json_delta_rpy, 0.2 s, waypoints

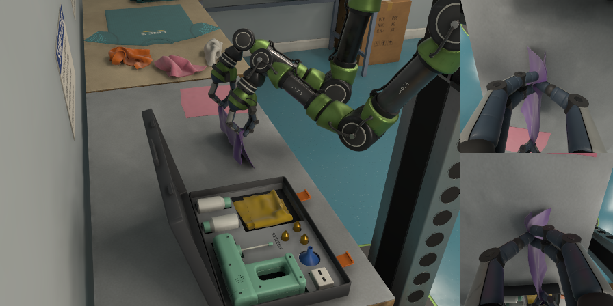R 466 -380 127, -2 0 -100, -100 -9 2, 0, tips 0 -13 142, 12 -1 142, -12 -4 144. L 451 -181 125, -2 0 -100, 100 9 -2, 0, tips 0 7 142, 12 -5 143, -12 -4 146. Base. Camera 757 1035 884, -18 -81 -56, -98 21 0

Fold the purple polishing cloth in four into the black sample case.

{"right": {"position": {"x": 34.6, "y": 8.6, "z": 19.0}, "rotation": {"roll": -0.1, "pitch": 0.1, "yaw": 0.2}, "thumb": {"thumb_x": 0.0, "thumb_y": 15.9, "thumb_z": -7.4}, "index": {"index_x": 0.0, "index_y": -7.6, "index_z": -4.3}, "middle": {"middle_x": 0.0, "middle_y": -14.7, "middle_z": -8.5}}, "left": {"position": {"x": 35.4, "y": 8.3, "z": 18.7}, "rotation": {"roll": -0.1, "pitch": -0.9, "yaw": 2.6}, "thumb": {"thumb_x": 0.0, "thumb_y": -16.2, "thumb_z": -8.8}, "index": {"index_x": 0.0, "index_y": 9.5, "index_z": -4.2}, "middle": {"middle_x": 0.0, "middle_y": 18.6, "middle_z": -9.4}}, "base": {"forward": -0.2, "left": 0.4, "turn_left": 0.0}}
